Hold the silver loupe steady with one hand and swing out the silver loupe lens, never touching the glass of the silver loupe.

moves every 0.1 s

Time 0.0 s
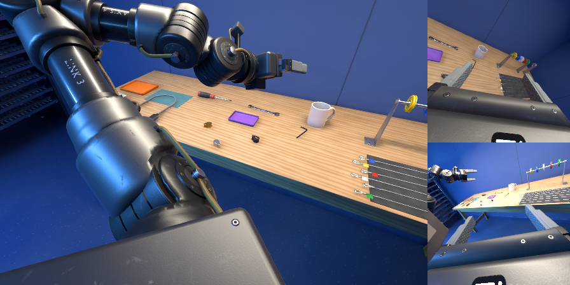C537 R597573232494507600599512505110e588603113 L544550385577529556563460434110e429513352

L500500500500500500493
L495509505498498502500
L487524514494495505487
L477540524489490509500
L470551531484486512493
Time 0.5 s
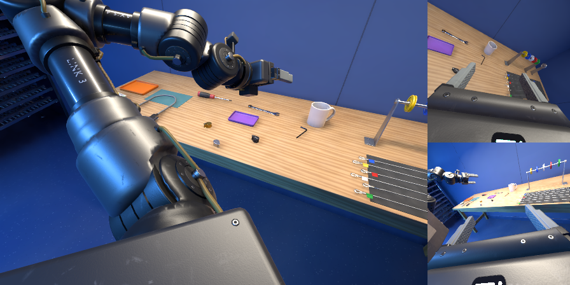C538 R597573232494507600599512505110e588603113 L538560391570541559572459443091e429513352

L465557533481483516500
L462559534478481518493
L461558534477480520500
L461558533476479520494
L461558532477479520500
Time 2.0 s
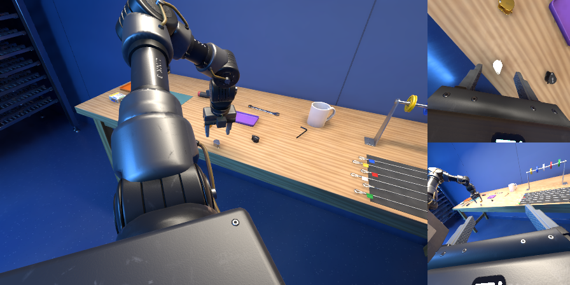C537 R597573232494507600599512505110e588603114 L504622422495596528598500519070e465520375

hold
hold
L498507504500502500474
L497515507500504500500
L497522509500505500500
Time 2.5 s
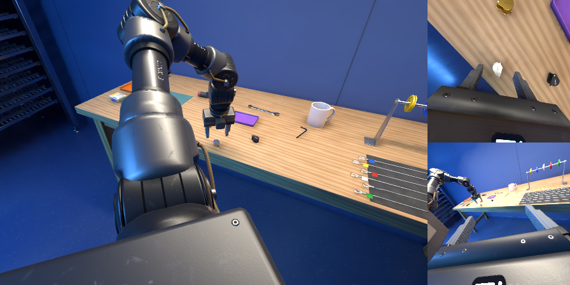C537 R597573232494507600599512505110e588603114 L503626424496596528599500516059e465522376

L498523508500504500474
L499521506500503500500
L499518503
L500513502
L500509501
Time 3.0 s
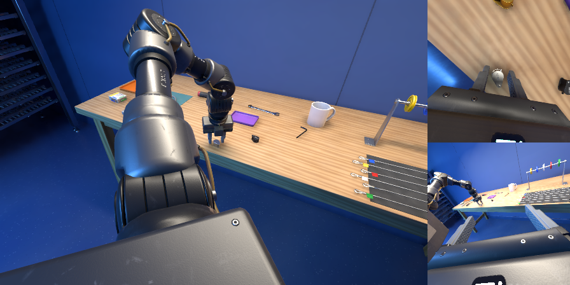C537 R597573232494507600599512505110e588603113 L503635426496596527599500512040e466529379

hold
L500502500
hold
L500500499500500500460
hold
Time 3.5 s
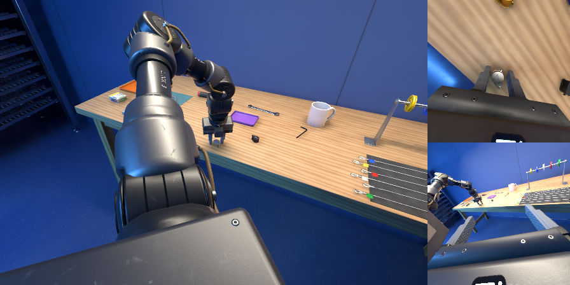C538 R597573232494507600599512505110e588603113 L503636426497596528599500512029e466530379

hold
L500500500
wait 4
R494506509500500504493 L503486493500499500500
R488514520500500509487 L507473484500497500500
R480523531499500516500 L515467467500494500500
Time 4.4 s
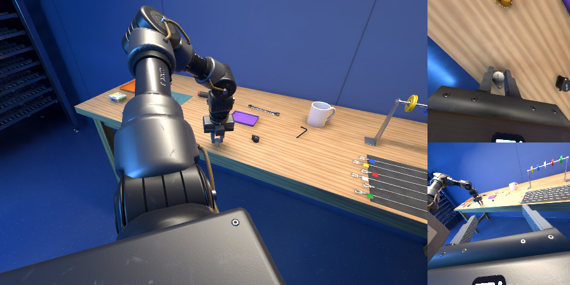C538 R595575235494507600598517505097e589606116 L504631423496596528599500514023e466526377

R477528536499501521493 L521474452500492500500
R474531539499501526500 L525484442499490500500e515484496
R472533540499501529493 L526491439499488500500e523488499
R472533539499500530500 L526497439499487501500e533492502
R472533538499500531493 L526499438500486500500e542491501
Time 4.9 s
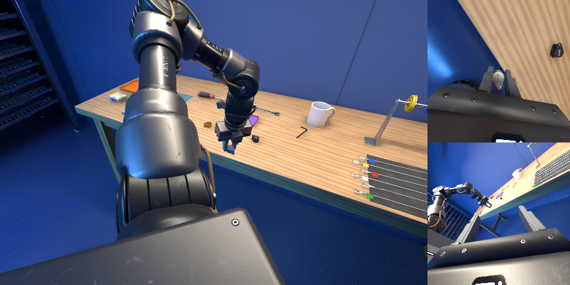C538 R583590254492505600583556504083e585623135 L515623397492596527595500531023e473519376

R473533537498501532500 L526502438499486500500e553488497
R473533536498501532494 L526503437499485500500
R473533537498501531500 L527504437499485500500
R474532538499500531493 L527504437499485500500
R474531539499500530500 L527505437499486500500e570493479
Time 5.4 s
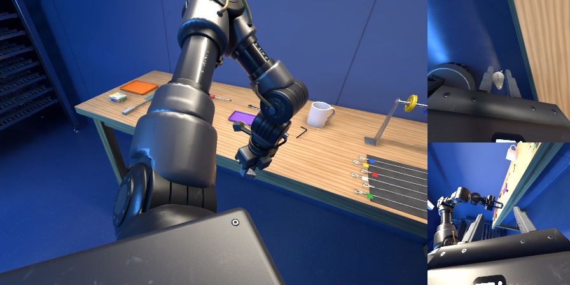C538 R571604271491503600548588502064e569640153 L526624371486596525586499551023e503512371

R473530541499501528493 L527505436499486500500e564504482
R475528542499501525500 L527504436499486500500e558513483
R476527544499501522493 L526504438499487500500e554516483
R478525547499500516500 L526503439499488500500e553517479
R481521548499500510494 L525501441499489500500e548519479
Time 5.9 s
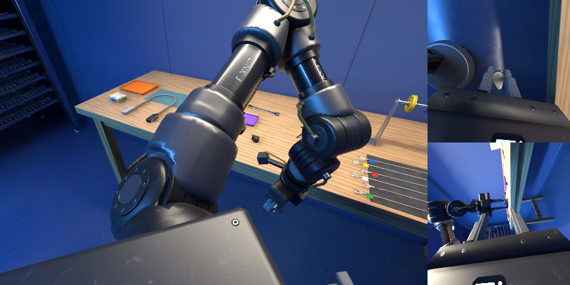C538 R558619294491500600504600501049e550649171 L540626338480596521572499570023e533516361

R485516546 L522500449499491500500e537525486
R488511541500501501493 L517499462499494500500e525532496
R493507533 L509500479e513525502
R495503524 L503500492
R498501516
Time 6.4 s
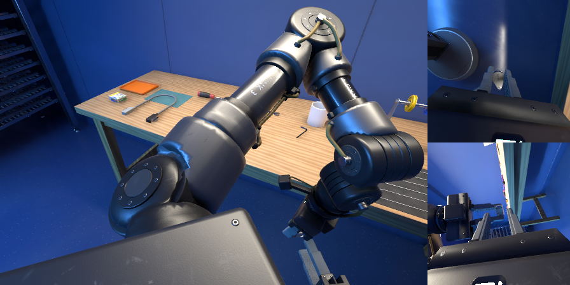C538 R553624312491499600500600501036e543648186 L547626322479596518565500576023e544527357

R499500511
hold
hold
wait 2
R500500500
R500500501500500500494
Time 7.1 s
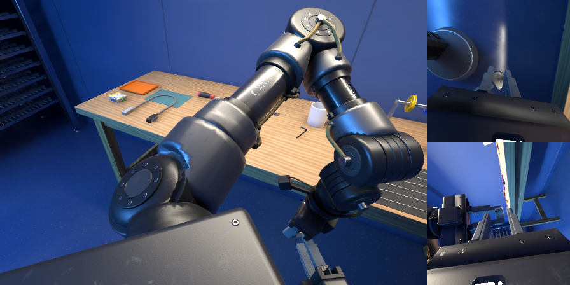C537 R552625315491500600500600500036e543648189 L547626322479596518565500576023e544527357

R501500503499500499500
R501500504499500498500
R501500506
R500500506e509497503
Re516496499
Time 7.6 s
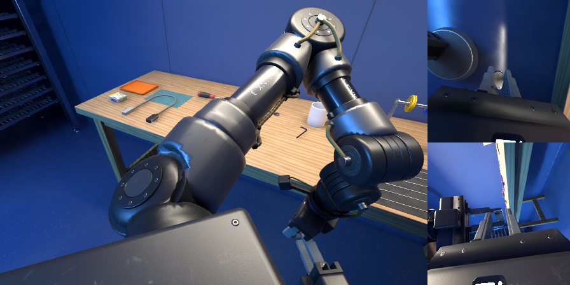C538 R553625318491501600502600500030e545647191 L547626322479596518565500576023e544527357

Re521496495
R500501500500500500496e521496495
R499500503e514496500
R499500507
hold
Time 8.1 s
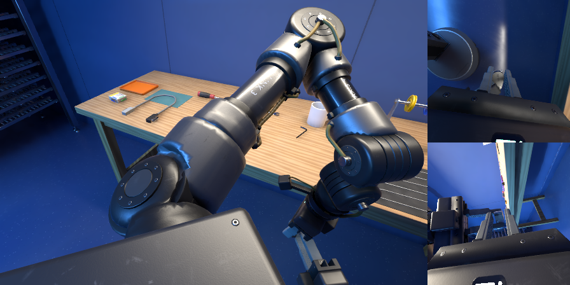C537 R552625319491501600502600500026e552645190 L547626322479596518565500576023e544527357

hold
R500499500
R500499500500500500474
hold
hold
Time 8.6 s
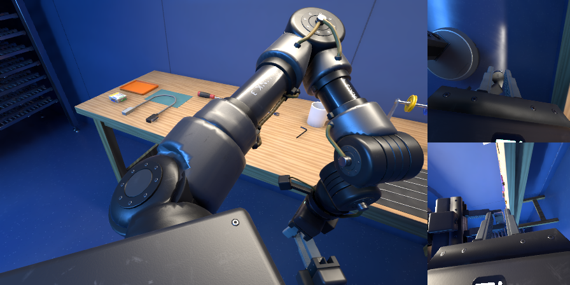C538 R552625320491501600502600500021e552645191 L547626322479596518565500576023e544527357

hold
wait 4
L500500499500500500512
hold
hold
hold
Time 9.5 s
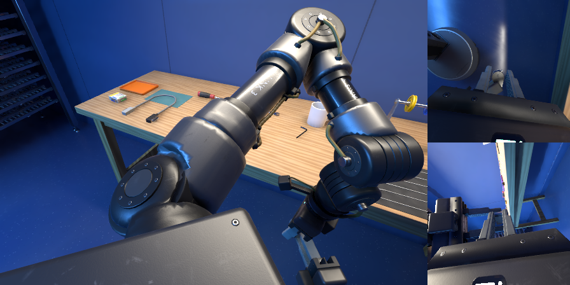C538 R552625320491501600502600499017e552645191 L547626322479596518565500576036e544527357

hold
hold
L499500501496501498500
L496500503489503494500e466494524
L494500506481505489500e440492537
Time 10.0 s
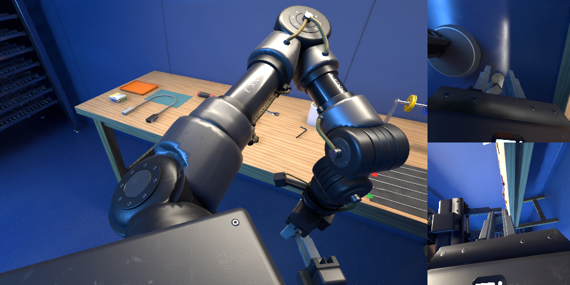C537 R552625320491501600502600500017e552645191 L546626323483598511567503574035e539526361

L493501507476506485500e420496544
L497501507475508482500e409509546
L502501506477510479500e406527541
L507500505482511478500e416537532
L509501504488512481500e440533519
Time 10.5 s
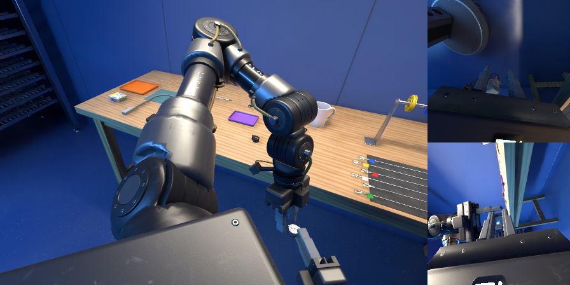C538 R552625320491501600502600499017e552645191 L547626326513596474580505560035e499533380

L510500503494513487500e469516508
L511500504498514493500e492501501
L511500505500516496500
L512500507501518498500
L513500507501520499500
